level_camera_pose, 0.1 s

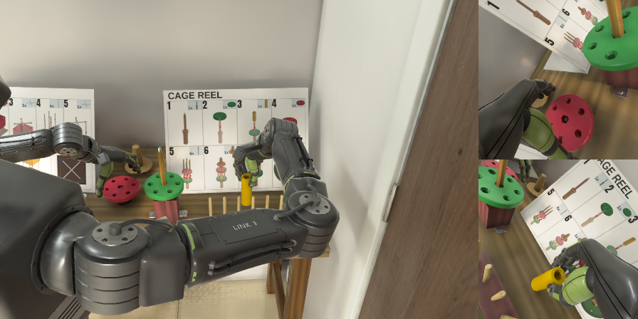R 28 719 874, 0 100 0, -55 0 83, 20, tips 15 28 124, 24 64 126, 6 62 125, -10 43 56, -22 42 51. L -330 769 916, 0 100 0, -60 0 -80, 96, tips 15 21 119, 21 -115 119, 4 -115 121, -13 -115 117, -28 -112 97. Base. Camera 836, 1 60 80, 100 -1 0
R507680468500600500445500583020t500500500i500500500m500500500r500500500l500500500 L417692479500600500440500420096t500500500i500500500m500500500r500500500l500500500 B500500500

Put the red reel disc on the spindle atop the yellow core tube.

R500671468500600499445500583004t503526491i497483494m500491496 L417697479500600500440500420088t501489505i500514506m500513504r500512505l500510507
